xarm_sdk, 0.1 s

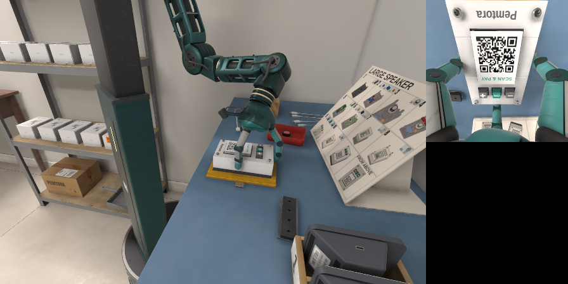R 119 -384 905, -1 1 -100, 98 18 -1, 115, tips 0 -67 153, 57 33 153, -55 32 153. Base. Camera -290 -746 1239, 52 71 -48, 81 -59 0
arm.set_servo_cartesian([119.4, -383.6, 904.6, -179.6, -0.4, 100.3])
arm.set_gripper_position(659)
arm.move_thumb(0.0, -67.1, 153.1)
arm.move_index(57.0, 32.9, 152.8)
arm.move_middle(-55.2, 31.9, 153.3)
base.move(0.0, 0.0, 0.0)

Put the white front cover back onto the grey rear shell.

arm.set_servo_cartesian([120.8, -383.1, 903.9, -179.5, -0.4, 100.4])
arm.set_gripper_position(573)
arm.move_thumb(0.0, -50.7, 153.6)
arm.move_index(36.0, 15.9, 151.8)
arm.move_middle(-34.4, 19.5, 152.2)
